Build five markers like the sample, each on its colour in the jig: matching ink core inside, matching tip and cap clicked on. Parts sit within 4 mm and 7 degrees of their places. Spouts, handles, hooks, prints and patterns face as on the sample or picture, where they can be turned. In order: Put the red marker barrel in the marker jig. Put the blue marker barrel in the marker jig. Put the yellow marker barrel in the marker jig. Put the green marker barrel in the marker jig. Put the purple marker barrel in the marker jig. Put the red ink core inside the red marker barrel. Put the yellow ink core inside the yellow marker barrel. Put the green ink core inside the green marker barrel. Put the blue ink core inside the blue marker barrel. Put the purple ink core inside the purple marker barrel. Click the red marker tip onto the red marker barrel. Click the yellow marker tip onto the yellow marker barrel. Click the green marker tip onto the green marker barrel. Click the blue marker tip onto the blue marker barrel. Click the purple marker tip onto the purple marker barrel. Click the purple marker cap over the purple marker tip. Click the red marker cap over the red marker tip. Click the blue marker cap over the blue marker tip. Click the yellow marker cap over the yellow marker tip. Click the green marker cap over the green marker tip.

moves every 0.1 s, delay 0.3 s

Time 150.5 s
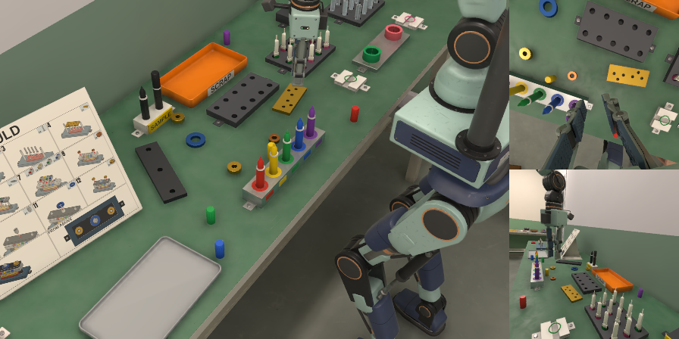C545 R528725555496600500502500600031e593594536

R478509551501503504500
R478509551501504504500
R477509550501504504500
R476510550501503503500
R477510550501503503500
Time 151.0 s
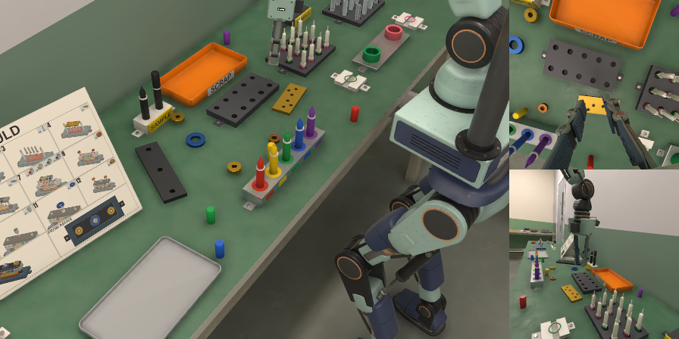C545 R516730583491600501508500600031e582602551

R477509550502503504500
R478509550502504504500
R477509550501504504500
R477510551501503503500
R477510551501503503500
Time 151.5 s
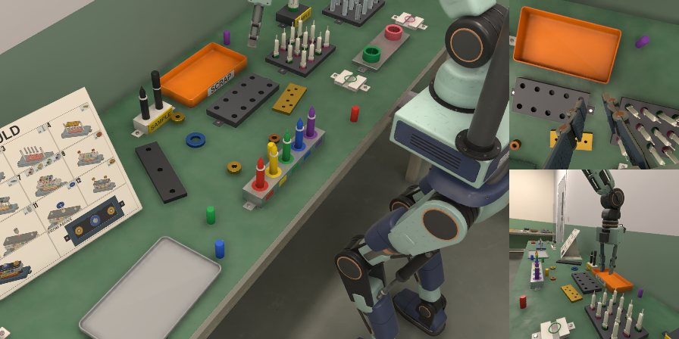C545 R503735610486599502514500599031e573615566

R478512549501504504500
R479514546501504504500
R484515535501502503500
R489515524501502502500
R494511511
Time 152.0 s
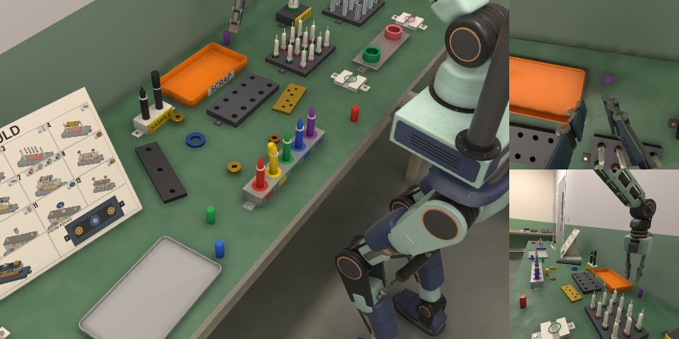C545 R491741637481598504520500598031e566635581

R497506504
R498502501501500501500
hold
hold
hold
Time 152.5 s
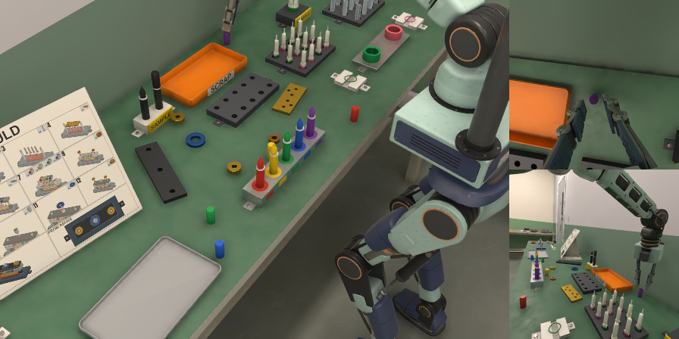C545 R486747646479598505523500597031e562650586

R500504499
R499508498
R499514498
R499518499
R499517500
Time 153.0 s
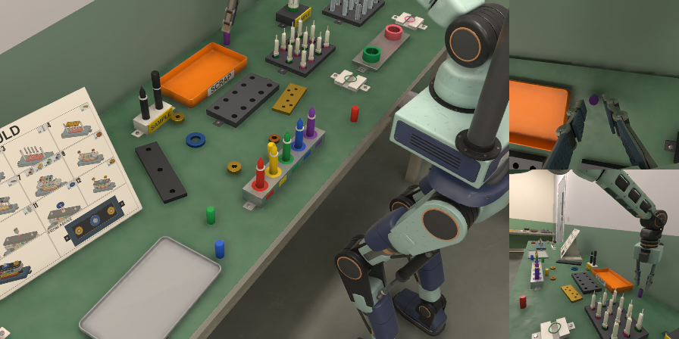C545 R486748646479598505523500597031e562650586

R500512500
R500508500
R500504501
hold
R500500500
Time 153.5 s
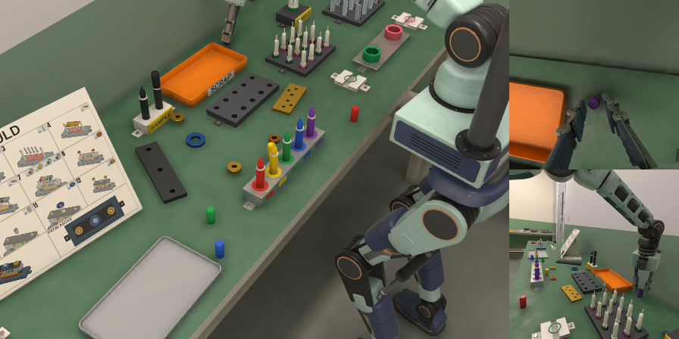C545 R486756645479598505523500597031e561654587

R500500499500500500477
hold
R500500500
hold
hold
hold
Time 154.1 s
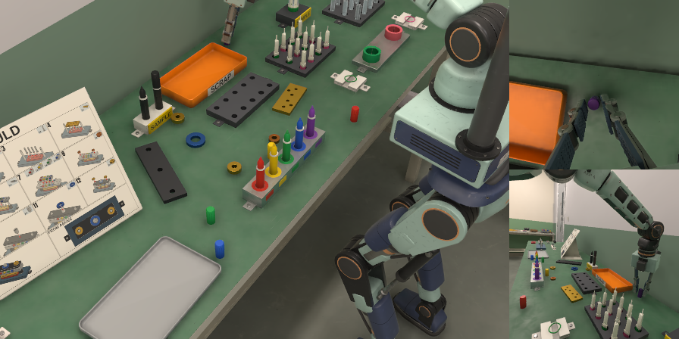C545 R486757645479598505523500597021e561655587

R500499500
R500494500
R500487499500499500500
R503477493500494500500
R507470485500489500500
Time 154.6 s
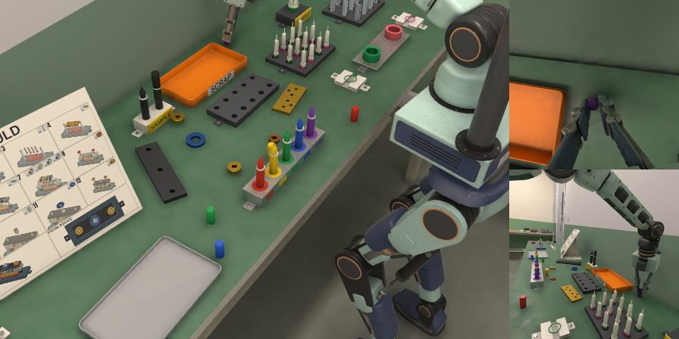C545 R486757646479598505523500597017e561655587

R513469473500485500500
R517472462500482500500
R520477456499482500500
R521480454499482499500
R521484453499481499500
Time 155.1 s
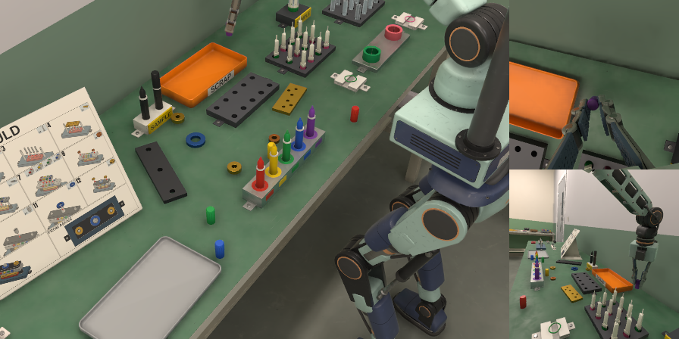C545 R489744639478597502508499600017e566641585

R521487452499481499500
R522488452499481499500
R522489452499481499500
R522491453499481499500
R522492452499482499500
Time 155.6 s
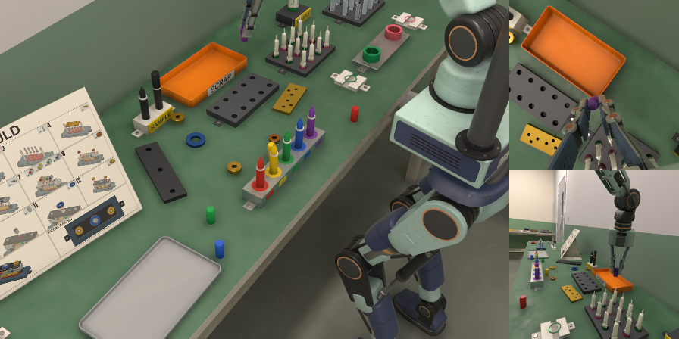C545 R499735617478597496477499597017e578620577

R521492452499482500500
R522492451499481500500
R522492452499481499500
R522493453499482499500
R522493452499482499500
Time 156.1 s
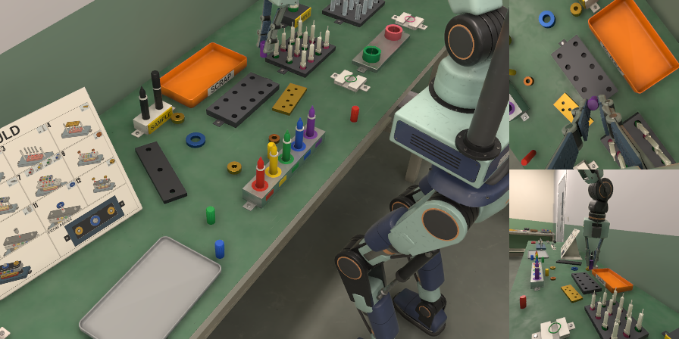C545 R513729588481598488442499582017e589607567

R522492452500481500500
R522492451500481500500
R522492452499482499500
R521494453499482499500
R519497457499483499500
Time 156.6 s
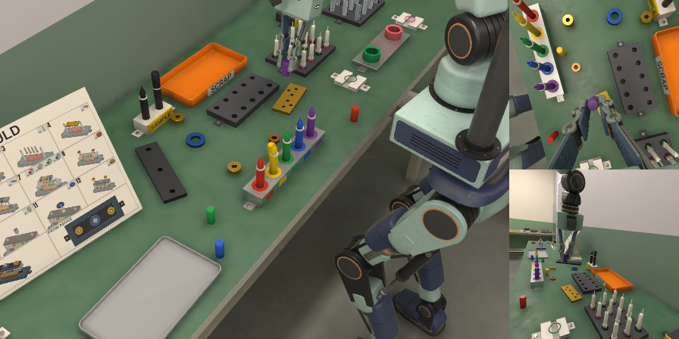C545 R524725565487598483420499560017e598598555

R515501466499486500500
R510505477499490500500
R505506488499495500500
R502505496499498500500
R500503500500499500500
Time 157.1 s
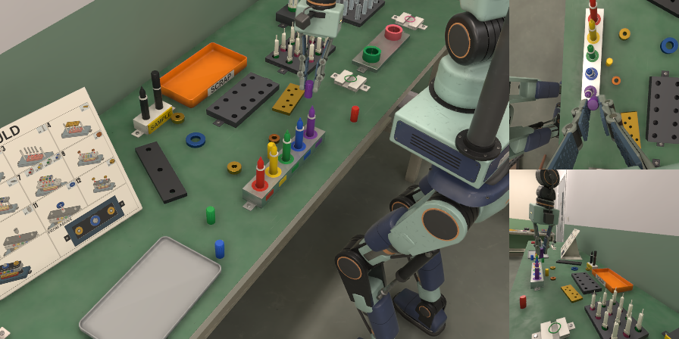C545 R537723539493598480404499528017e603593542

hold
hold
hold
R500505501
R501510501
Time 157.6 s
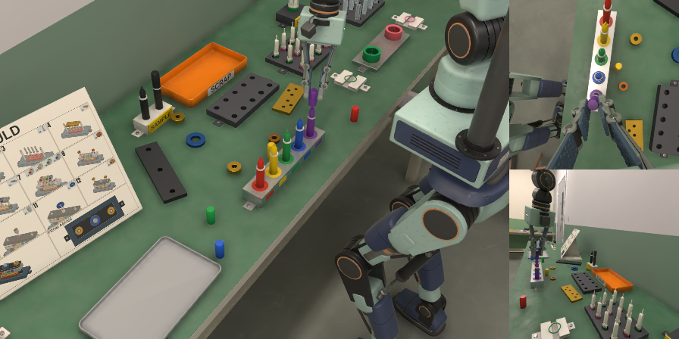C545 R538725536495598479403500523017e602593543

R501513501
R500515501500500500500
R500517500
R500516500
R500514500
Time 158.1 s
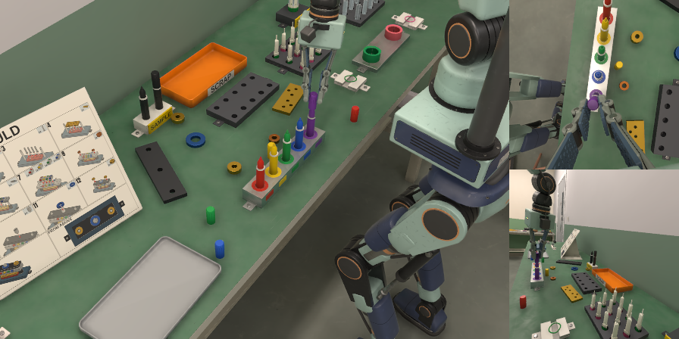C545 R538728536495598479403500523017e600594546

R500513499
R501513499
hold
R501507500
R500500500
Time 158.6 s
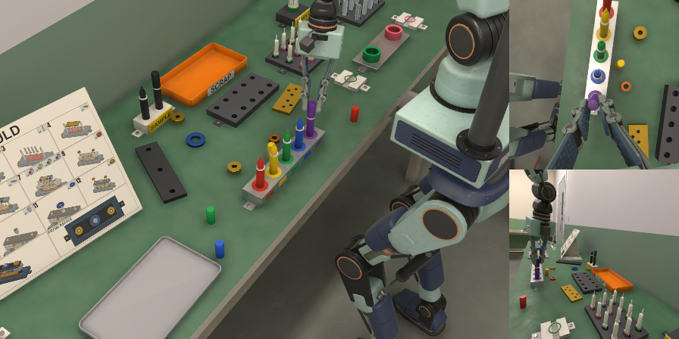C545 R538734536494597479403499523017e596597552

R501496500
R501493499
R500494500
hold
hold
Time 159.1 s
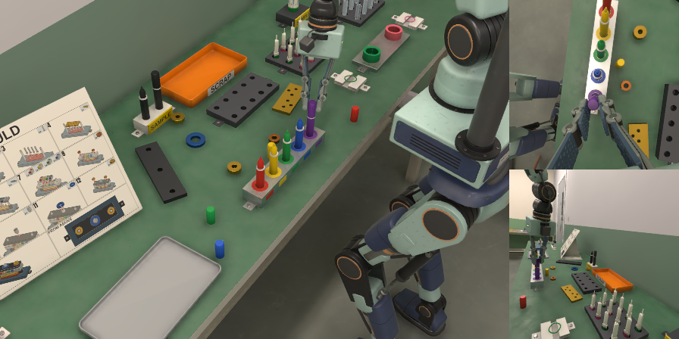C545 R538734536495598479403500523017e597597551

hold
R500503500
R500505500500500500514
R500504500
hold
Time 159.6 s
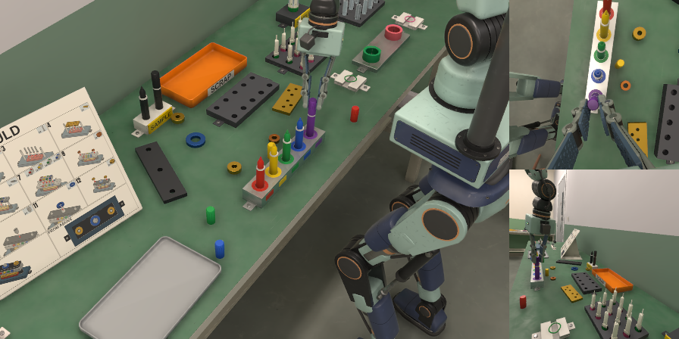C545 R538732536495598479403500523017e598596550

hold
R500499500
R501494501
R501488503
R503481506500498500500
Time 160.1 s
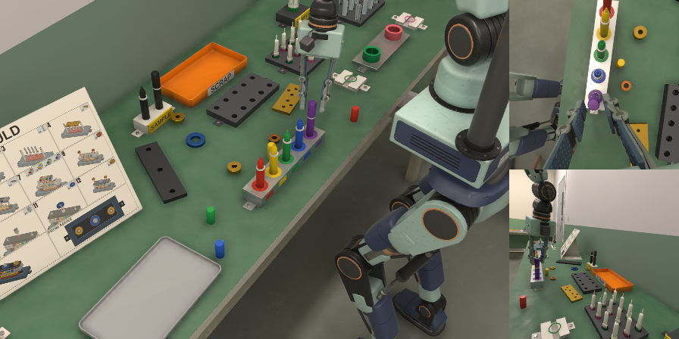C545 R538734536495598479403500523031e597597551

R505478508500496500500
R511485511500494500500
R517496515500492500500
R526510519499488499500
R533519522500486499500
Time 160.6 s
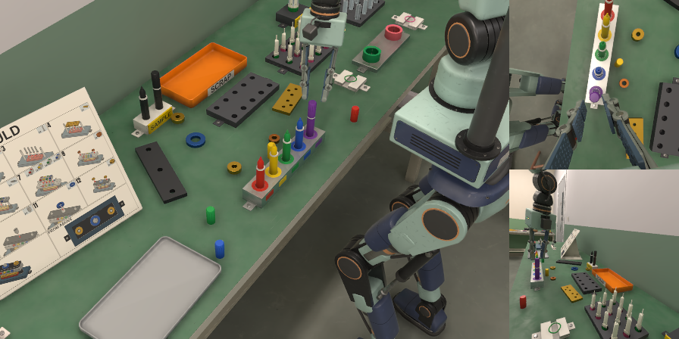C545 R540726539495598479402499520031e602594545

R537523524500485500500
R538525525500484500500
R536528523501484499500
R531529520501485499500
R521526514501488500500
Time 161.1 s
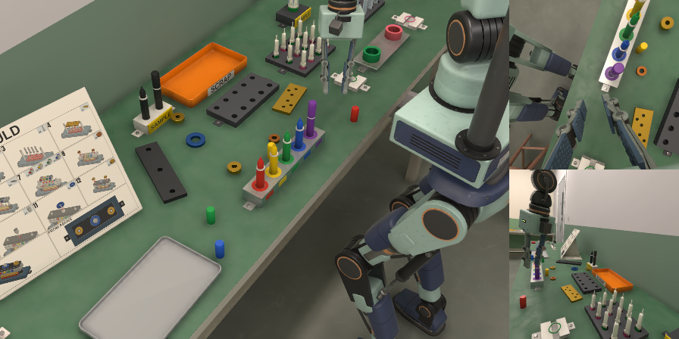C545 R552730548500598478400500501031e607594550

R512521508501492500500
R505513503501495499500
R501506501501497499500
hold
hold
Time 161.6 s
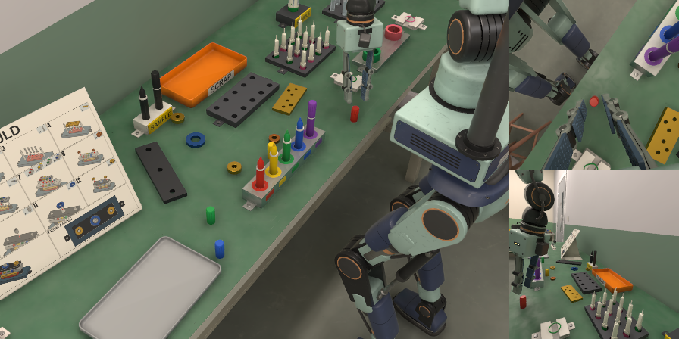C545 R568746559505597478404499474031e607601565

R500500500
hold
R500501500
R500504501
R500508501
R500513501
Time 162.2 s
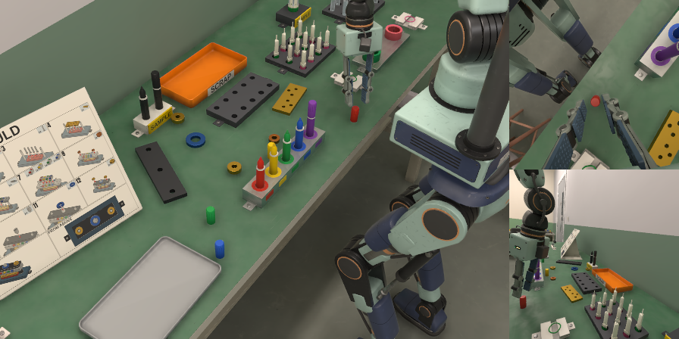C545 R569747559507598479404500471031e605602566

R500518501
R499517501
R499513500
R500508499
R500504500501500501500
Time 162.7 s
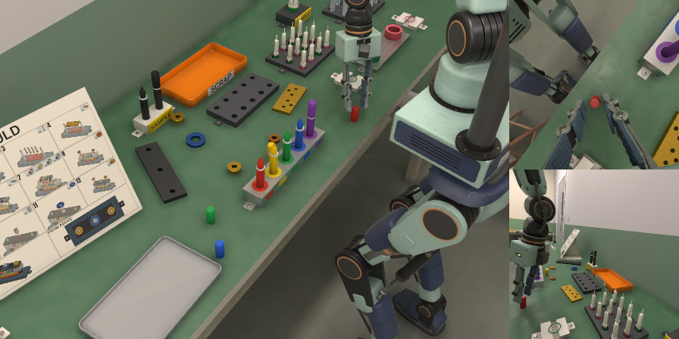C545 R569753559507597479404501471031e601605571

hold
hold
hold
R500500500500500500477
hold
